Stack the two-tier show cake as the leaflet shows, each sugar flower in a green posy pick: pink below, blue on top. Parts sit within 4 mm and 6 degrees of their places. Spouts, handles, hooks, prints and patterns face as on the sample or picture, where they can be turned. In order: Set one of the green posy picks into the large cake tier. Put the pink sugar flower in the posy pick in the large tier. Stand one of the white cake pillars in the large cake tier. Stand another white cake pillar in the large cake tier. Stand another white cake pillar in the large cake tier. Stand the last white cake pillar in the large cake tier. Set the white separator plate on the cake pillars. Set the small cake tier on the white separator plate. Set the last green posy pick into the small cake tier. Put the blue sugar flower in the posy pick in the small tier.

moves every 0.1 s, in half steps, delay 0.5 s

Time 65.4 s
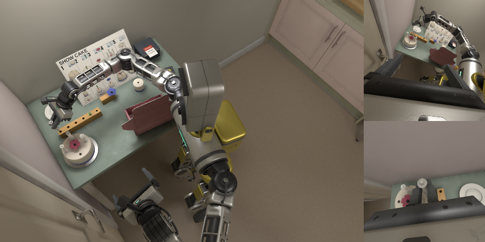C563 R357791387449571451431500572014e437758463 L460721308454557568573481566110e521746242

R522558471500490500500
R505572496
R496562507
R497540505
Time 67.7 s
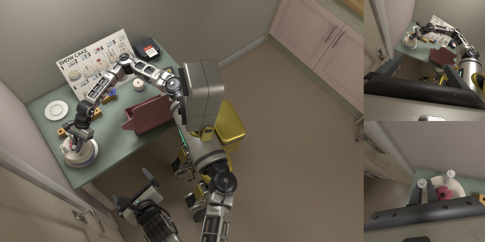C563 R379808367467571437411500546014e437766461 L460721308454557568573481566110e521746242

R500524500504500497500
hold
hold
R500508500501500498500
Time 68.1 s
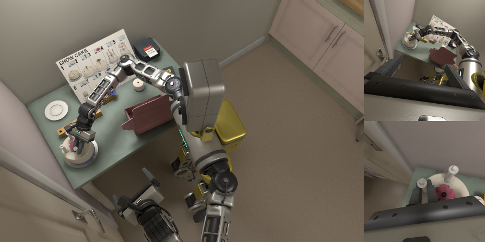C563 R379814367467570437411500546014e438768461 L460721308454557568573481566110e521746242

R500500500501500498516
hold
R500498500
hold
R499496502
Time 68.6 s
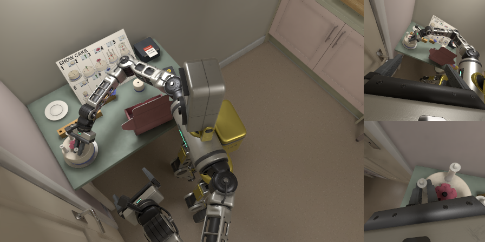C563 R379815367467570437411500546014e438768461 L460721308454557568573481566110e521746242

R500482500e500486504
R500464500
R500454500
R500450500
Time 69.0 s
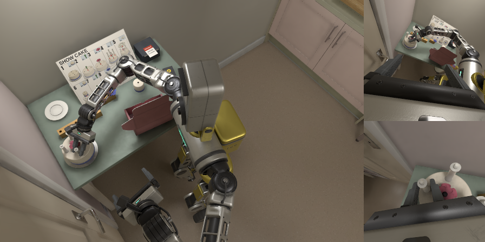C563 R380815367468571437411500546030e437768461 L460721308454557568573481566110e521746242

R499450502
R493452508500502500540
R479464527500510500540
R462476550500520500538
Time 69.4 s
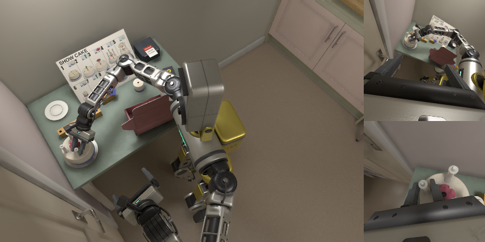C563 R379810367468571437411500546030e437765461 L460721308454557568573481566110e521746242

R447482569500528500500
R436484581500532500500
R433490586500534500500
R433496589500536500500
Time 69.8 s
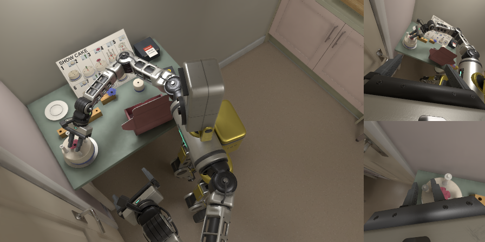C563 R378799368467571438412500547063e438762463 L460721308454557568573481566110e521746242

R436506588499536502500
R437518587501534503500
R442532582502534501500e500500500
R446542578500536500500e500502500
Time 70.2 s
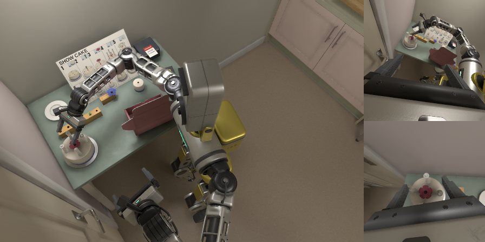C563 R366796384455571446424501565086e441760467 L460721308454557568573481566110e521746242

R450550575500536500500
R450558575500534500500
R452564572500534500500
R454568573502534501500
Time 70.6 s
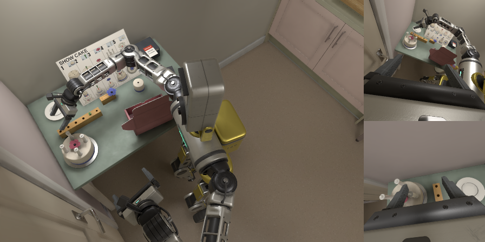C563 R352798403442571460443500582086e442760468 L460721308454557568573481566110e521745242

R457568570502534501500
R458566568500534500500
R466556554500528500500
R476548539500520500500
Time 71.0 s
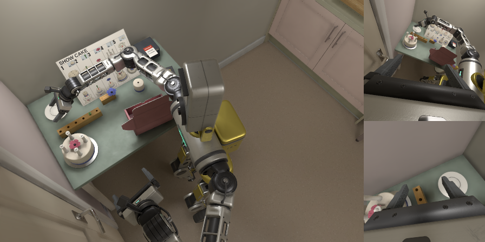C563 R341809419434571476467501594086e441763466 L460721308454557568573481566110e520746242

R487538525
R493528512502504501500
R496514503
hold
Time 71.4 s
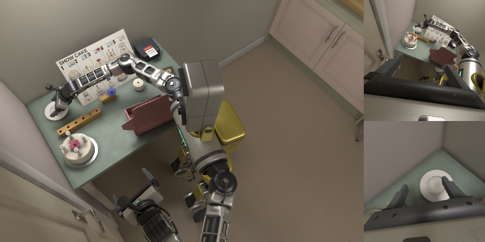C563 R332824435430571494491500600086e437769460 L460721308454557568573481566110e520746242

R500500500
hold
hold
hold
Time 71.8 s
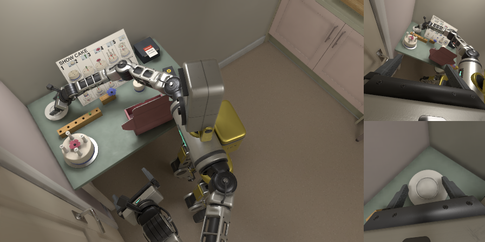C563 R329831439429571499498500600086e435772456 L460721308454557568573481566110e520746242

hold
R500516500
R498532499
R498532499
R497522501
R500512500
hold
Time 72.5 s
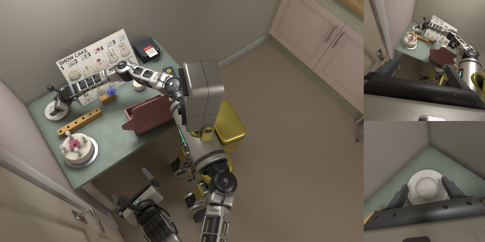C563 R329832439429571499498500600086e435772456 L460721308454557568573481566110e520746242

hold
hold
R500500500498502499497
R500500500498502499496
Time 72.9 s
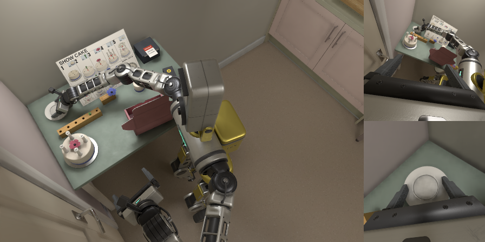C563 R329838439429571499498500600086e435775453 L460721308454557568573481566110e520746242

R500500500500500500497
hold
R500500500500500500497
hold
R500500500500500500497
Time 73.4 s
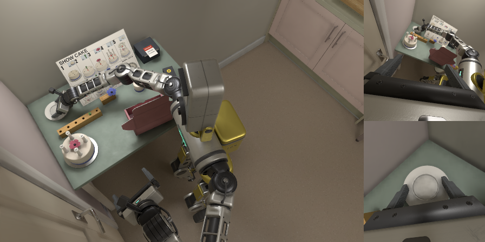C563 R329838439430571499499500600082e435775453 L460721308454557568573481566110e520746242

hold
R500500500500500500497
hold
R500500500500500500497
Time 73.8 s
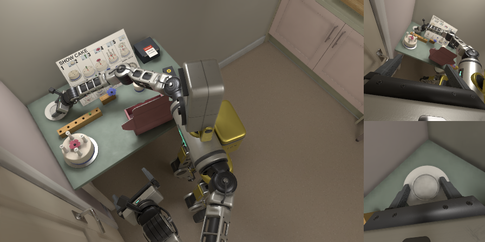C563 R329838439430571499499500600077e435775453 L460721308454557568573481566110e520746242

hold
hold
hold
R501482498
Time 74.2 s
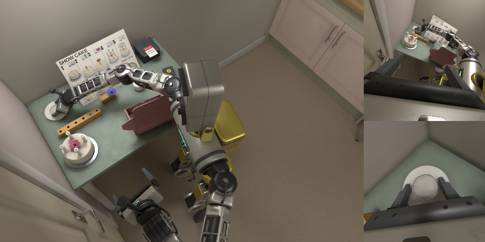C563 R329838439430571499499500600070e435775453 L460721308454557568573481566110e520746242

R504462493500496500500
R510446481500486500500
R519442465500474500500
R525434454500466500500
R528432449500462500500
R530430446500462500500e515470526
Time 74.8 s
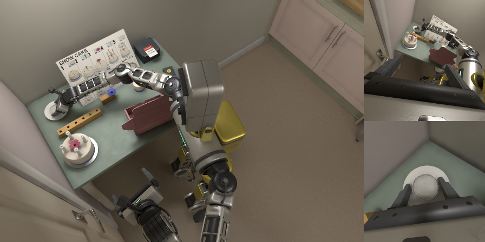C563 R329834438430571498498500600070e435773455 L460721308454557568573481566110e520746242

R530432446500462500500e512472520
R530436446500462500500e508478514
R532440445498462499500e506484510
R537438440498462499500e503486506
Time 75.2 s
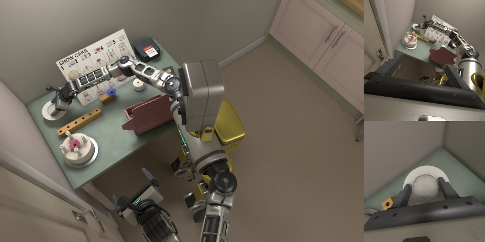C563 R334820429432571482475500597070e439767463 L460721308454557568573481566110e520746242

R540438435500462500500e499488502
R543442430500462500500e495486497
R542452432500462500500
R535464444500466500500
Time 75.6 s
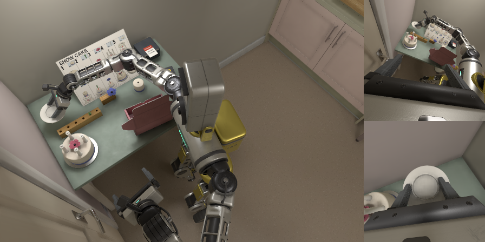C563 R341806417440571464449500586070e440762466 L460721308454557568573481566110e521746242

R526476460500472500500
R518490471500482500500
R513502480
R507504488
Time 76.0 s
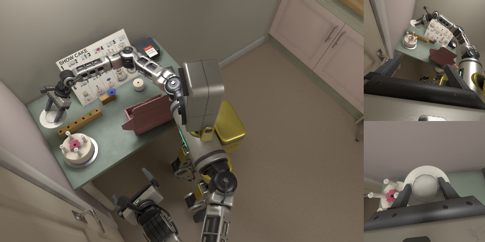C563 R350794403452571448426500568070e440759466 L460721308454557568573481566110e521746242

R502502496
R500500500498500499500
hold
hold
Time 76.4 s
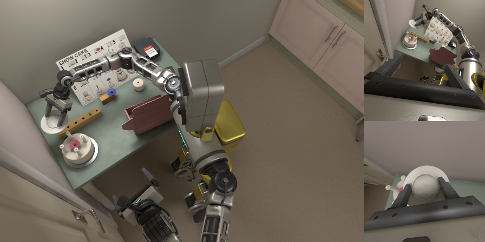C563 R355791396460571442418500557070e439759464 L460721308454557568573481566110e521746242

hold
hold
R514504487
R530506471
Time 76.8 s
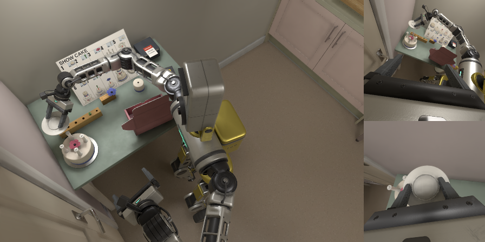C563 R355791395460571442418501557070e439760464 L460721308454557568573481566110e521746242

R545510454
R556512446
R557514445
R552512451
R538512464
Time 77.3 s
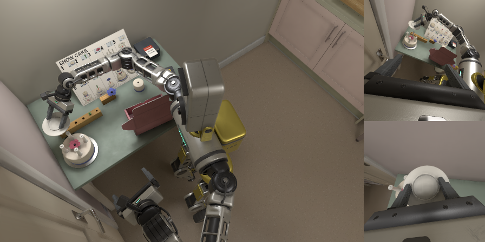C563 R358792392460571442418501557070e439760465 L460721308454557568573481566110e521746242

R523512478
R510516490
R505518496
R500518500
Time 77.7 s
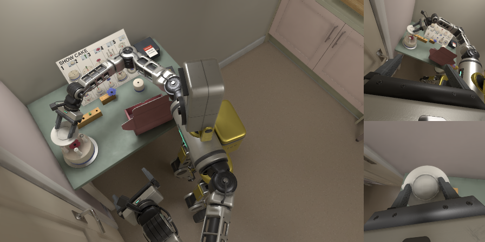C563 R370795381460571442418500557070e440760466 L460721308454557568573481566110e521746242

R500516500
R500516500
R500516500
hold
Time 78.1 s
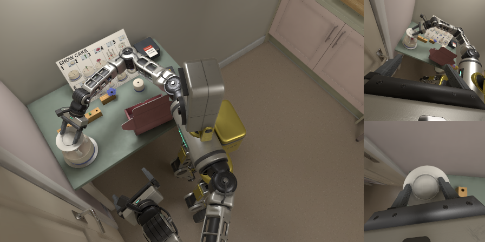C563 R373798378460571442418501557070e440761466 L460721308454557568573481566110e521746242

hold
hold
R500504500
R500500500501500498516
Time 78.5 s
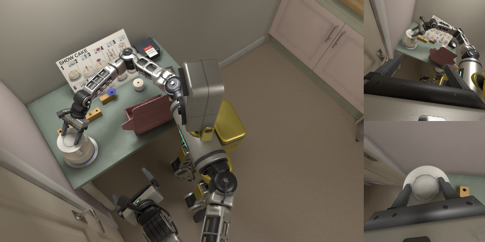C563 R373801378460570441418500557070e440762466 L460721308454557568573481566110e521746242

hold
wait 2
R499496502500500500497
R503482504
R504468509502504501500
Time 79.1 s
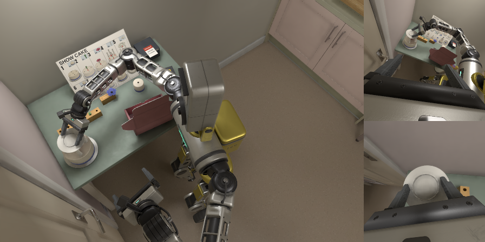C563 R373801378460571442418501557086e440762466 L460721308454557568573481566110e521746242

R511466522501514498497
R519470536502526496500
R526476548503532495500
R530480553503536495500
R532490558503538495500
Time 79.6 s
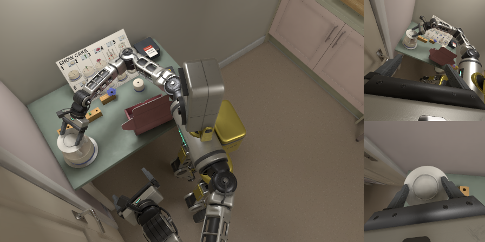C563 R373798379460571442418501557083e441761467 L460721308454557568573481566110e521746242

R534502559503538495500
R531516556501536494500
R528524549501536494500
R524530545504538493500
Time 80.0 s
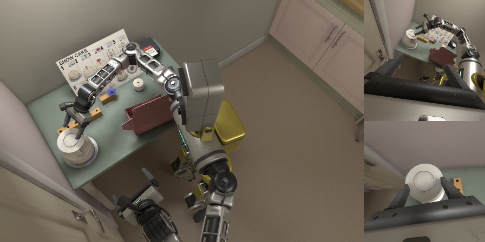C563 R378792387452573452431502572080e447757473 L460721308454557568573481566110e521746242

R522532539504538493500
R522538539503538495500
R523542542503538495500
R523546542501538494500
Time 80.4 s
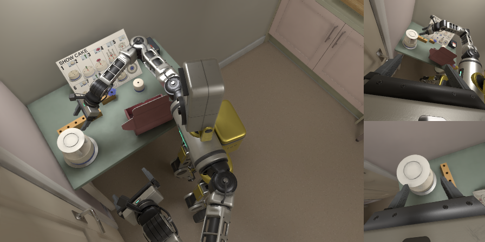C563 R385793399443575468453503588080e454755479 L460721308454557568573481566110e521746242

R524550540501536494500
R523548537503532495500
R521542532503528495500
R515530522502522496500
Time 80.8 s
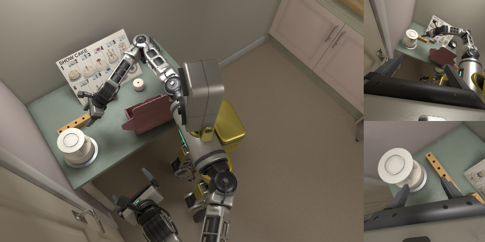C563 R390801408440579487481502598080e456756480 L460721308454557568573481566110e521746242

R508518514501514498500
R503508506
hold
hold
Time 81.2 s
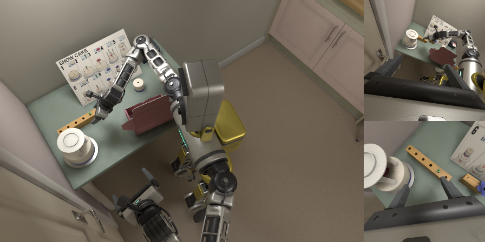C563 R395811417441581503506501600080e456757480 L460721308454557568573481566110e521746242

hold
R500500500 B500500496
B500500487
B500500473
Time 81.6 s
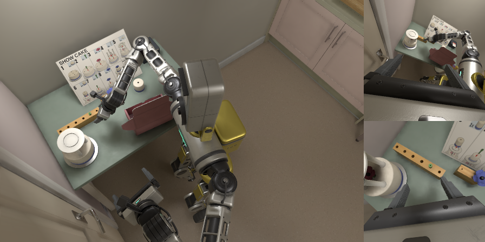C563 R396815419443582509515500599080e456758480 L460721308454557568573481566110e521746242

R501502503500502500500 L499500502 B500500459
B500500446
L499500502 B500500437
L499500502 B500500431
R502500501 B500500428
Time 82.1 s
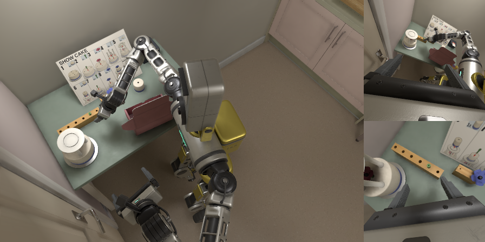C563 R398814423443582510517500598080e460758483 L458721310456557569575481564110e515746243

B500500427
B500500430
B500500436
B500500444
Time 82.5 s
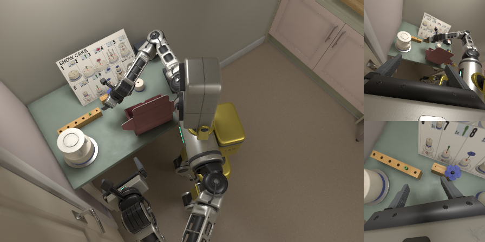C563 R408815444446582520535500594080e482758493 L449721323468557575584481550110e492746247

B500500455
R498500499 B500500468
B500500482
R498498499
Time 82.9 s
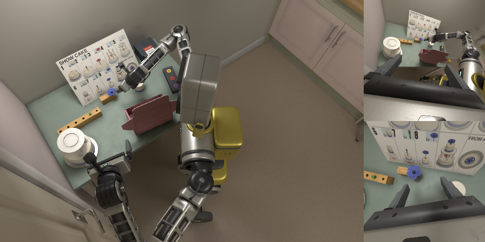C563 R427815469451582531554500584080e509758501 L440721341485557581593481531110e467746258

R496498498 L499500497
hold
R500500500 L501500498
hold
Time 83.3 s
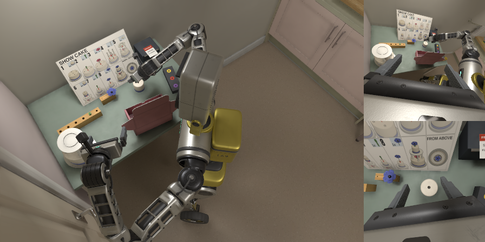C563 R440815480456582537564500577080e523758502 L437721352495557582596481519110e455746265

hold
hold
R500518500496500495500
R503534499493500492500
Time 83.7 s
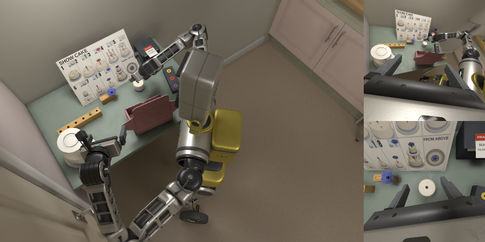C563 R440815480456582537564500577080e522758502 L437721352495557582596481519110e456746265

R503538499495500493500
R500530500
R500518500
hold
hold
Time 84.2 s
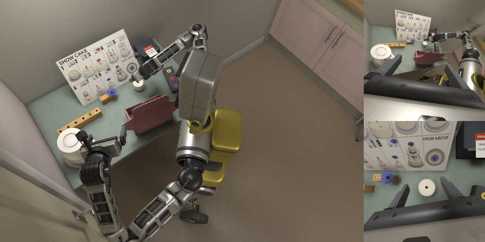C563 R440817480458583535564500577080e521759502 L438721352495557582596481519110e456746265

hold
hold
hold
hold
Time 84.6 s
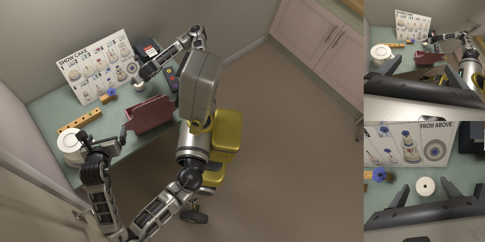C563 R440822480460585534564500577080e521760502 L437721352495557582596481519110e456746265

R498516499
R496532500
R496546498
R498550499
R500548500
R500540500
R500530500
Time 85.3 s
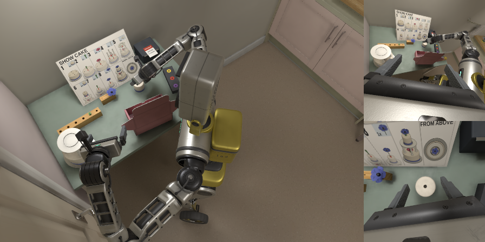C563 R440826480460585534564500577080e520761501 L438721352495557582596481519110e456746265

R500520500
R500510500
hold
hold
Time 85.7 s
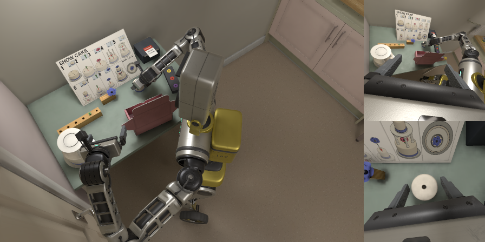C563 R440836480460585534564500577080e517765501 L437721352495557582596481519110e456746265

R500500500500500500497
R500500500500500500496
hold
R500500500500500500497
